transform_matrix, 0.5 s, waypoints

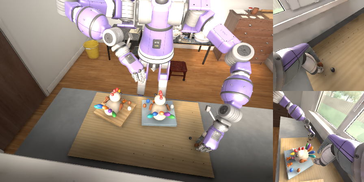R 404 -68 285, -7 19 -98, 69 71 9, 10, tips 15 29 125, 15 65 125, 7 44 74, -10 41 66. L 574 256 32, -8 -25 -97, -95 30 0, 8, tips 16 -30 125, 15 -64 126, 6 -43 74, -10 -40 66. Base. Camera 911 -11 728, -69 -10 -72, -14 99 0
right matrix: -0.716 0.695 -0.069 0.404 0.675 0.714 0.187 -0.068 0.179 0.088 -0.980 0.285; gripper: 0.010; thumb: 0.015 0.029 0.125; index: 0.015 0.065 0.125; middle: 0.007 0.044 0.074; ring: -0.010 0.041 0.066
left matrix: -0.293 -0.953 -0.080 0.574 -0.920 0.304 -0.248 0.256 0.260 0.001 -0.965 0.032; gripper: 0.008; thumb: 0.016 -0.030 0.125; index: 0.015 -0.064 0.126; middle: 0.006 -0.043 0.074; ring: -0.010 -0.040 0.066
base: 0.000 0.000 0.000

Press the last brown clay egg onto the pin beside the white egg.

right matrix: -0.716 0.695 -0.069 0.404 0.675 0.714 0.187 -0.067 0.179 0.088 -0.980 0.285; index: 0.015 0.065 0.126
left matrix: -0.293 -0.953 -0.081 0.574 -0.920 0.304 -0.247 0.256 0.260 0.002 -0.966 0.045; gripper: 0.000; thumb: 0.017 -0.048 0.119; index: 0.018 -0.047 0.120; middle: 0.006 -0.043 0.069; ring: -0.010 -0.040 0.061
